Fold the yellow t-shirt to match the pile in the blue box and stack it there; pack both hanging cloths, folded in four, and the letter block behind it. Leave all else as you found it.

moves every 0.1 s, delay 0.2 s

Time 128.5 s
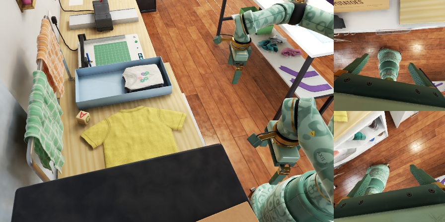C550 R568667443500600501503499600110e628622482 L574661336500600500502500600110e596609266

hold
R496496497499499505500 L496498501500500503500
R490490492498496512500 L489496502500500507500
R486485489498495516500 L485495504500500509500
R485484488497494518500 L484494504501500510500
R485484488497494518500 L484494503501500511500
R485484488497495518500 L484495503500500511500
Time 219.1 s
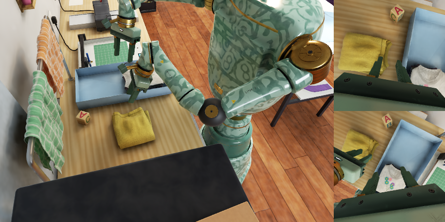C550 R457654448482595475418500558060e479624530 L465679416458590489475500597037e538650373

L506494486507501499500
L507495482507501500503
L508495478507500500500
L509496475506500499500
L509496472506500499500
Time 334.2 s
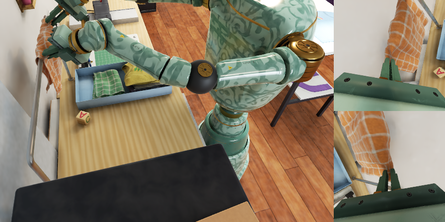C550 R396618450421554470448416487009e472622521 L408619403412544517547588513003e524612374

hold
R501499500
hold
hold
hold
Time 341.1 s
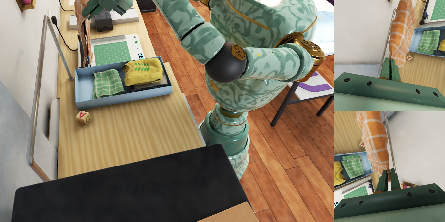C550 R432588451439571465431431477009e474597523 L447588405426567511567570523003e535588359

R512511482501494496500 L519512483500494495500
R513512480500494497500 L518513481500494496500
R513514478500495497500 L518514481500495496500
R512515478500495496500 L519515481500495495500
R512516477500495496500 L519517480500494495500
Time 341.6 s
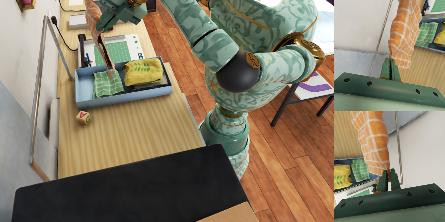C550 R438594441448575460430436470009e473599518 L457595397431572503569565530003e541589350

R511517477501494497500 L519517480500494495500
R510516477501494497500 L519517481500494495500
R509516478500494496500 L519517483500494496500
R508516479500494497500 L518516485500493496500
R508516479500493498500e497516484 L517517486500492496500
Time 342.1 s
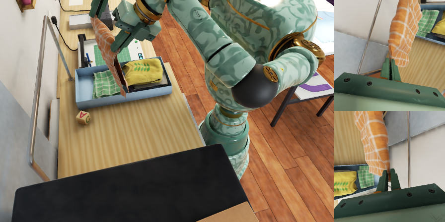C550 R444603428458579456429441461009e472603511 L467604386437577496570560539003e549591341

R508517479500492498500e498516484 L517517486500491497500
R507519479500491498500 L517518485500491497500
R507519479499491499500 L518519486501491497500
R508521479500492499500 L517521487501492497500
R507521479500492498500 L517522486500492496500
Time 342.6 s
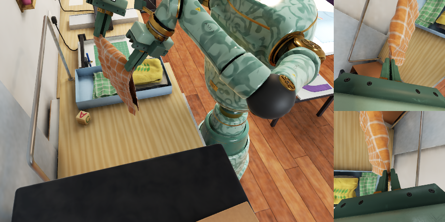C550 R448613417468581450434444451009e471611503 L477614378443581487566556550003e555591335

R507522479500492498500 L517523486500491496500
R507522479500492499500 L517523487500491497500
R508523479500492499500 L517523488500491497500
R508524479500492498500 L517524488500491497500
R507523481500492498500 L515523489500492497500
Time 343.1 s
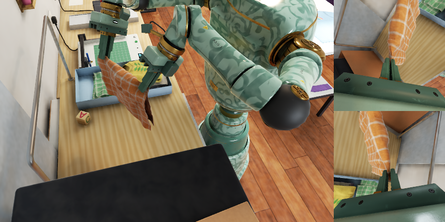C550 R451626405479582447440446441009e471620495 L486627371450584478560552561003e561594330

R504514488499495499500 L509514494500495498500
L504504498
hold
hold
hold
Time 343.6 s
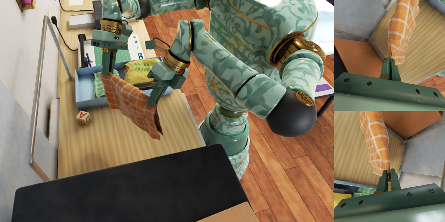C550 R453633399485582445444447436009e473624491 L490634368454585474557550565003e564595329

hold
hold
hold
hold
hold
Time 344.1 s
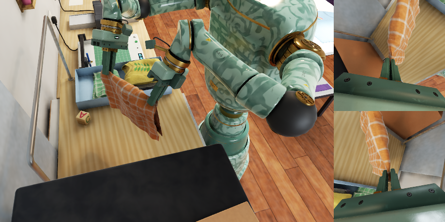C550 R453633399484582445444447436009e473624491 L490634368454585474557550565003e563595329

hold
hold
hold
hold
R506506482500493500500 L511507500501493500500
R512513464500487501500 L522513500502487499500
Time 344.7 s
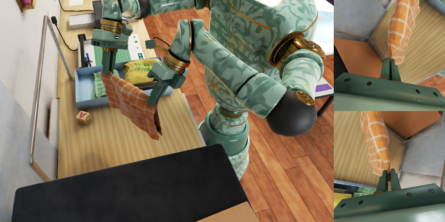C550 R453633399484582445444447436009e473624491 L490634368454585474557550565003e563595329

R514516459499484501500 L525516499502484499500
R513515463499484501500 L524515500501484499500
R511515469499484501500 L522515502501484499500
R510515473499484500500 L520515502502484499500
R509516475498484500500 L519516502502484499500
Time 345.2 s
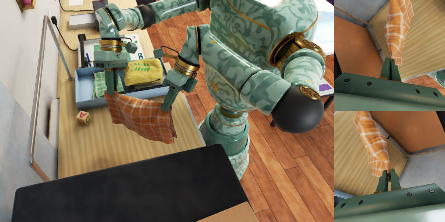C550 R459641380500582443465446423009e478627474 L502642368464586465537548580003e565591329

R508516479498485501500 L517517502501484499500
R507516484499485501500 L515516502501484499500
R506516489499484501500 L513516503502484499500
R505517493499484501500 L512517502502484499500
R504517496499486501500 L509517502501485500500
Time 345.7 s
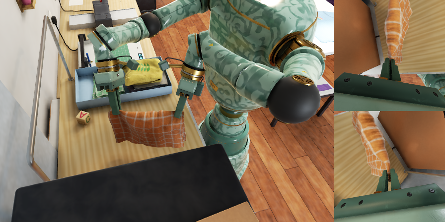C550 R463649370516581443487445418009e483628465 L510650369475588459514545588003e563588332

R503516501499492500500 L506516504501491500500
R501517506 L503517507
R500517510500500500500 L501517511
R500518513 L500518513
R500518516 L499518515
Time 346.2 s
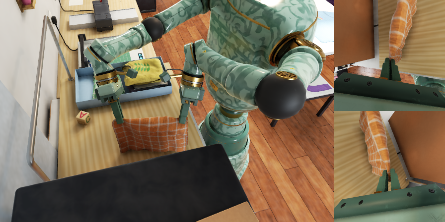C550 R465660371525580446501444417009e486632462 L513661372483588457499544590003e556589335

R500517517 L499517516e483511510
R500517516 L500517516e483513511
R500517516501500500500 L500517516
R501517517 L501517517
R501517518502499500500 L501517518
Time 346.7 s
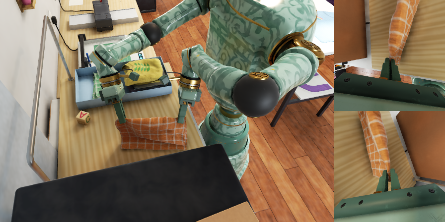C550 R464669380524581446501444417009e484643471 L513671380483588457499544590003e546595341

R500517518 L500517518
R500516518501500500500 L500516518
R500516518 L500516518
R501516517501500500500 L500515517
R501515516502500500500 L501515516
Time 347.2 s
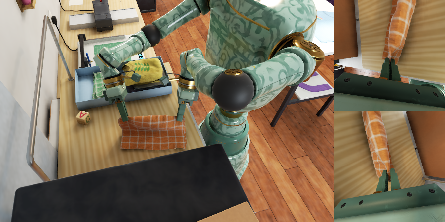C550 R464679389524582448501446416009e483650481 L513680390483588457499544590003e537600350

R500514515503500500500 L501514515
R500514515503500500500 L500514515e490514513
R501514515502500499500 L500513514
R501514514502500499500 L500513514
R500513513502500500500 L501513514
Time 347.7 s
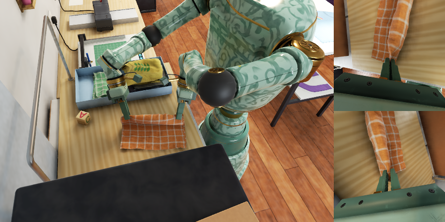C550 R464687398524584451501450414009e484655488 L513688398483588457499544590003e531607358

R500513513503500500500 L501513513
R500512513503500500500 L500513513
R501512513502499500500 L500512513
R501511512502499500500 L500511512
R500507507 L501507507
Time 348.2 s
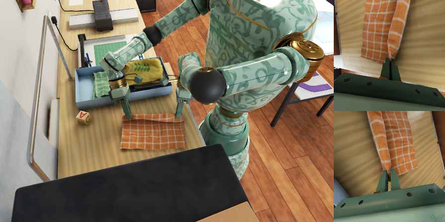C550 R464695405525586455501453412009e485658493 L513696406483589457499544590003e527612366

hold
hold
L500499500
hold
hold
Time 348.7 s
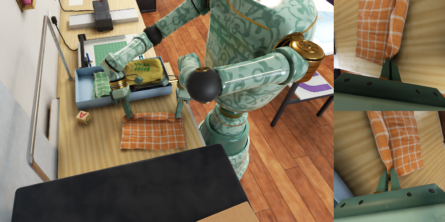C550 R464696407525586456501454411009e485658494 L513697408483589457499544590003e526614368

hold
R501499503503501501500 L500500503
R500499506506501501500 L500499506
R500499508508500501500 L501499507
R500499507508500501500 L501499507
R501500507507500501500 L501500507
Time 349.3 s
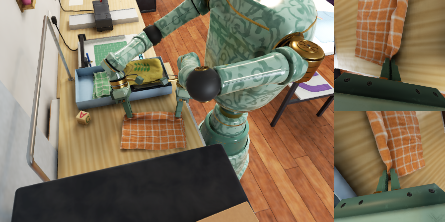C550 R464696408524589461501460408009e484656493 L512697409483589457499544590003e525614370

R500499507507500502500 L500499507
R500499507508501501500 L500499507e499504504
R501499506507501501500 L500499506e499503504
R501500503504500501500 L501500504
hold
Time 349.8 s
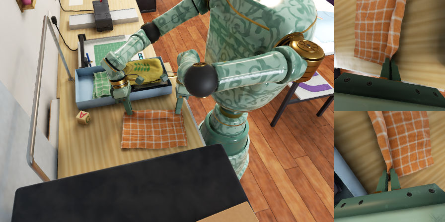C550 R464696412521594474501473404009e482653492 L512697413483589457499544590003e524614373

hold
R501499500
R501499501500500500504 L500500500500500500507
hold
R500500502500500500508 L500499502500500500510
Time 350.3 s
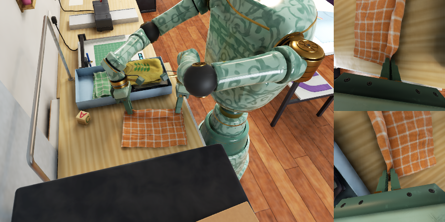C550 R464696413521595476501475403009e482653492 L513697414483589457499544590004e524614373

R500499502 L500499503
R500499503500500500510 L501499503500500500510
R500499503 L501499503
R501498503 L501498504500500500503
R502495503502502500500 L500496505502502500500
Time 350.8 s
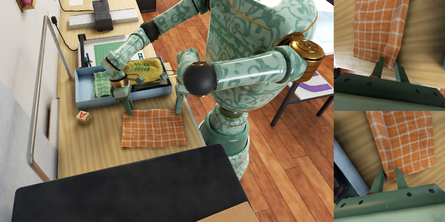C550 R464696414521595476501476403030e481653492 L512697415483589457499544590030e524614374

R502491504504504500506 L500492506504504500503
R502486504505504500500 L501487506504504500500
R503484503505504499500 L501485507504504500500
R502489502 L501490505503503500500
R501496501501501500500
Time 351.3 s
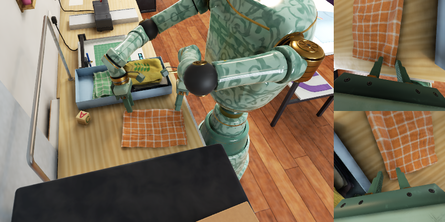C550 R464691416519596481496481402036e479648493 L512693418481591462504539592036e525611372

hold
L500500500
R501499500500501500500 L500499499500501500500
R505495501500506499500 L502496494501506499500
R509490502501511499500 L503492488503511499500
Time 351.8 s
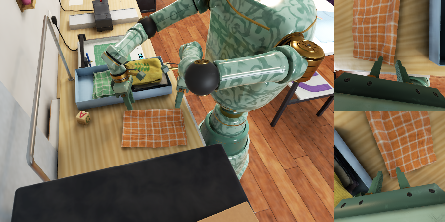C550 R465690416519596482494483402036e479648493 L512691419480591465505537593036e525611371

R511489502502513499500 L503491486504513499500e513504467
R512491501502513499500 L503491486504514499500e515506468
R511492502502513498500 L503492486504514499500e517505469
R511492502502514498500 L503493487504514499500e519507469
R513493501502514499500 L503495488504513499500
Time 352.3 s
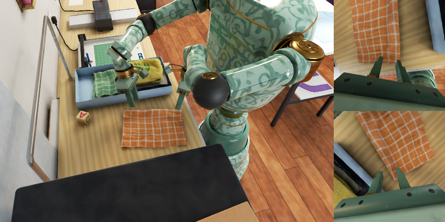C550 R470685417517597480473485405036e477645497 L514687412475594475526531591036e532613355

R514495501502513499500 L503495487504513499500
R514496502502513498500 L503496487503514499500
R513496501502513498500e499500503 L502497489503514499500
R514497501502513499500 L502497489504514499500
R515498501502513499500 L503498489504514499500
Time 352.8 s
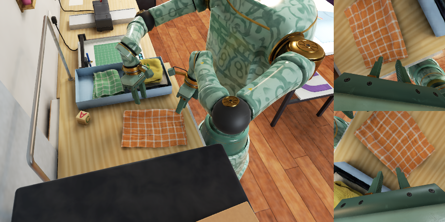C550 R477682418514597479449489415036e476644499 L515684405473596489550524583036e544617340

R515497501501514498500 L503498489504514500500
R515499501501514498500 L502499490504513499500
R516500501502513498500 L502500490503513498500
R517501500501513499500 L502501490502513497500
R517502499501513499500 L503502490501513497500
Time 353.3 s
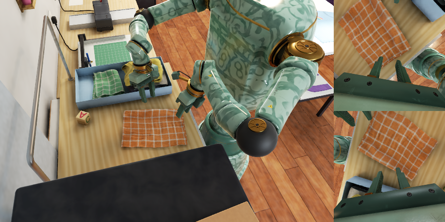C550 R485681418511597479428493431036e476642500 L516684399473596503570517569036e558621329

R518503500501513498500 L503503491501514498500
R519504499500513498500 L502504491502514497500
R519505498500513499500 L502505490502513497500
R520507498501513499500 L502506490501513497500
R520508497501512498500 L502507491501513497500
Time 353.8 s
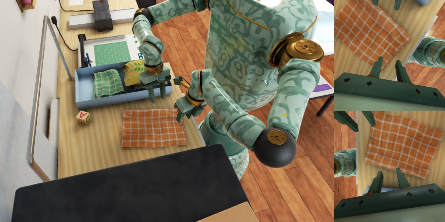C550 R494683417507597477413495451036e476643499 L517685394481597513586510549036e567624325

R521509497501513498500e505508492 L502508491502513497500
R522510497501513499500 L502508491502513498500
R523510497500513499500 L502509491501513498500
R523511497500513498500 L501511492501513497500
R522512496501513498500 L501512492501513497500
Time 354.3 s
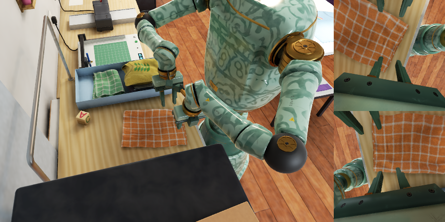C550 R505688416504597477404497474036e478646494 L518690388490598520596505526036e571626323

R521513496501512499500 L501511493502512497500
R514508498500507500500 L501506495501508499500
L500502499500503500500
L500499501
R500499500
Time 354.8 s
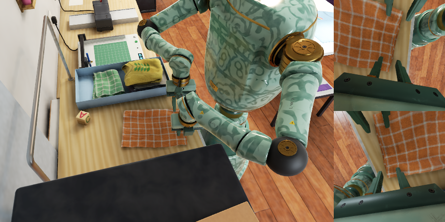C550 R515694414501597477400499493036e480649490 L519695385498597523600500507036e572628324

R500500500 L500501500
R501506500 L500506499
R502512500 L501512499
R502513500 L501513500
R502511500 L501511500
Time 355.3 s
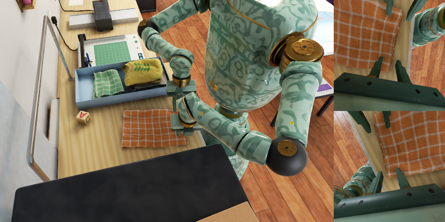C550 R515696414501597477400499493036e481651490 L519697385498597523600500507036e572630324

R501508500 L500507499
R501505501 L500505499
L500506499
R501505500501500499494 L500506499500500499496
hold
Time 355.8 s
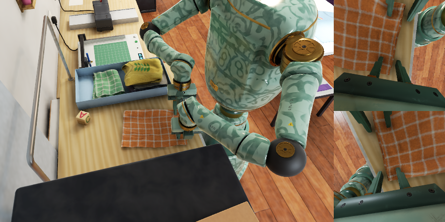C550 R516699414500597477400498492037e482652490 L519700384497597523600501507035e573631324

hold
hold
R501505501501500498494 L501505500500500498495
R500505501
R500505500500501498493 L501505500500500499492
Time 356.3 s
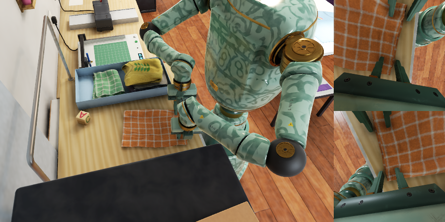C550 R515699414500597477400498492026e482652490 L518700384497597523600501507027e572631324

R499505500
R500505501501500499495 L500505500500500498496
R499504501 L499505500
R498504500501500499495 L499505500500500499495
R497504500 L498505499
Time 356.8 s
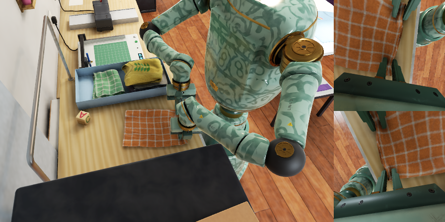C550 R515699414500597477400498493015e482652490 L518700384498597522600501507015e572631324

R497504500500500499496 L497505499500500499496
R495504500 L496504499
R495504500 L495504499500500499495
R494504500 L495504499
R494503500 L495504499
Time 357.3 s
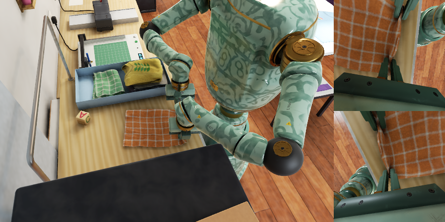C550 R514699414501597477400500493008e482652491 L517700384498597522600500507008e570631325

R495503500
hold
L499504500500499500500
hold
hold
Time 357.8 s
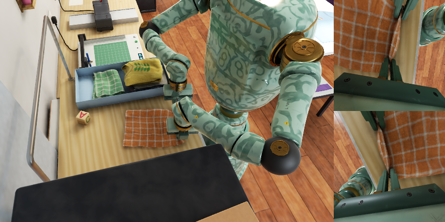C550 R512699414501597477400500493008e481652492 L515700384498597523600500507007e570631325

R496498500500500502500 L497498499499500502500
R493492500500500504500 L495493499498500504500
R492487500500501505500 L492488500498500504500
R491484500500501505500 L491484500497501504500
R489484500500500504500 L490483500497501504500
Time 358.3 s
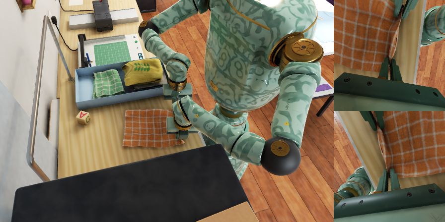C550 R511698414499597477400497493008e481650491 L514699384495598521600503507007e570631325

R487483500500500505500e495490499 L487483499497500505500
R484481499500500506500 L485482499498500506500
R482480499500500506500 L483480499499500506500
R479480499499500507500 L480480499500500507500
R477482499499500507500 L477482499500500507500
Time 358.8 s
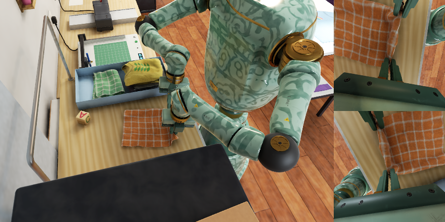C550 R503687413488597477401486493008e477642490 L506689383486598516599514506007e567625325

R477486499500500506500 L477487500500500505500
R477489499500500504500 L477489499500500504500
R477492499500500503500 L478492499500500504500
R476495499500500503500 L478495499
R477501499500501500500 L478501499500500499500
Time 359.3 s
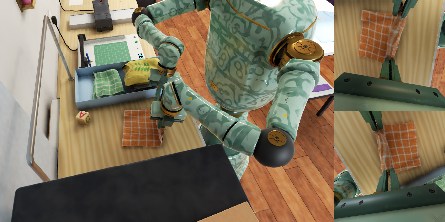C550 R490679412479595476403476494008e475636492 L494681383476596516597523506003e562624327

R477506499500501496500 L477506499500500496500
R477510499500500493500 L477510499500500494500
R477513499500500493500 L478512499500500493500
R479514499500500493500 L480513499500500493500
R482514499500500493500 L482513499500500493500
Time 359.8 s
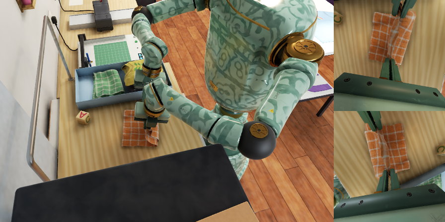C550 R479681412483596477402481494008e475638495 L483683382481597517598519506003e554624333

R484514500500500493500 L484513499500500493500
R486513500500500493500 L486513499500500493500
R488511499500500494500 L488512500500499494500
R490510499500500495500 L490510500500499496500
R491509500500500496500 L491509499500500496500
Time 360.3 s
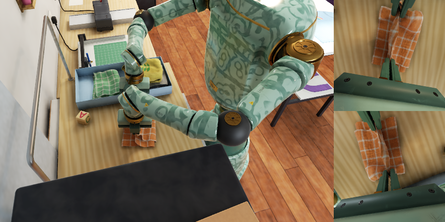C550 R468690411498597478400496494008e476643495 L472691381496598517600503506003e540628346

R492508500500500496500 L492508499500500496500
R494507500500500496500 L494507500500500496500
R497506500500500496500 L496505501500500496500
R499503500 L499503500
hold
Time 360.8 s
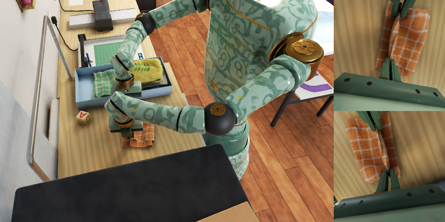C550 R464694411507597478400505493008e477644493 L468696381504598518600494507003e534630354

hold
hold
hold
R499501501 L500501501
R499502502500500500505 L499502501500500500506
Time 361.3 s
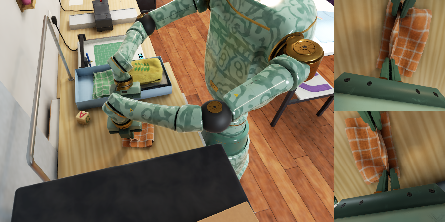C550 R463695411508597478400506493008e477645493 L468696381506598518600493507003e534630355

R499502502 L498502500
R499501502500500500508 L497501500500500501510
R497501501 L497500500500500502500
R496500500500500500510 L496500500500500502509
R496500499 L495500500500500502500
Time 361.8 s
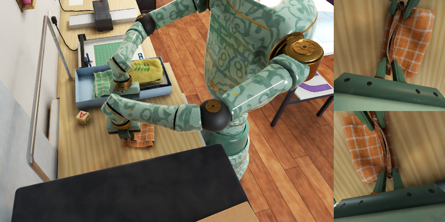C550 R462696412508597478400507493018e478645493 L466697381504598518600494506017e534631356

R494500500 L495500500500500502500
R493500500 L493500500500500503500
R491500500500500501500 L491500500499500505500
R489500500500500502500 L489500499499500505500
R488499499 L488500499500500505500
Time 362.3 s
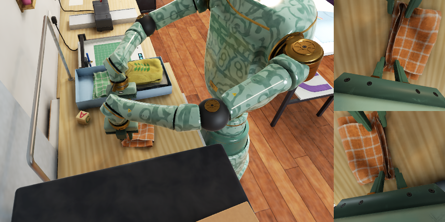C550 R458696411508597478400506493028e478645492 L462698381499598518600500507026e533631357

R487499499500500501500 L487500500500500505500
R488500500500500502500 L488499500500500506500
R491500500 L491499500500500506500
R494499499500501502500 L494499499499500506500
R497496499499500504500 L496496499499500507500
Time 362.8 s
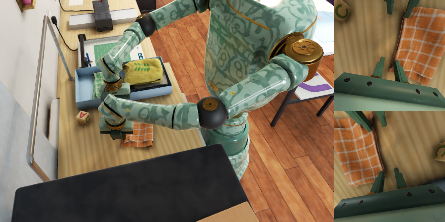C550 R452697411505597478400504493028e478644490 L456698380490598517599509506026e532632359

R500491500499500506500 L498491499500500508503
R502485501500500507500 L500484499500500508500e510492481
R503479500500500508500 L500479498500500508504e510488481
R505474499499500508500 L500475497500500508500
R507474500500500507500 L501474497499500508500
